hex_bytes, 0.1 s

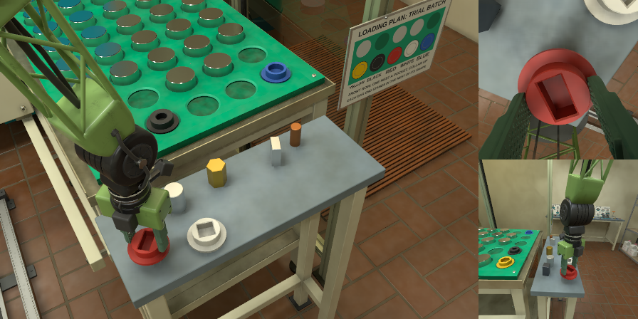R -194 697 466, 0 100 0, 95 0 -31, 55. Base. Camera 755, -3 72 69, 100 4 0

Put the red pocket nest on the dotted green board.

9057D67927FF80085D917800800800
